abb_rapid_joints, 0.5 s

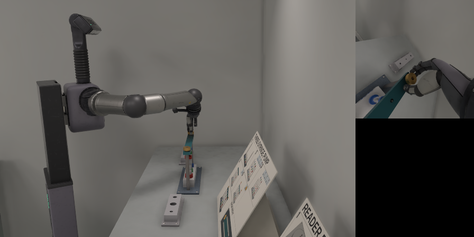R joints 103 75 77 97 -59 -65 -53, 472 -251 188, -1 -1 -100, 37 93 -1, 31, tips 12 17 105, 20 61 105, 5 61 105, -8 34 55. Torso joints 802. Base. Camera -210 -1712 604, 38 90 -21, 92 -40 -4
MoveAbsJ [102.8,75.5,77.0,97.4,-58.6,-65.3,-53.1], vmax, fine, tool0;
g_MoveTo 30.7;
Set_thumb [12.5,17.5,104.6];
Set_index [20.4,61.0,105.5];
Set_middle [5.3,60.6,105.4];
Set_ring [-8.1,33.6,55.2];
Set_torso [802.2];
Set_base [0.0,0.0,0.0];

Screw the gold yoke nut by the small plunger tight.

MoveAbsJ [96.7,57.2,81.4,74.0,-49.8,-97.6,-103.3], vmax, fine, tool0;
g_MoveTo 8.3;
Set_thumb [12.5,23.5,104.6];
Set_index [19.6,53.7,105.5];
Set_middle [5.3,54.0,105.4];
Set_ring [-8.1,33.6,55.3];
Set_torso [804.5];
Set_base [-0.1,0.0,0.0];
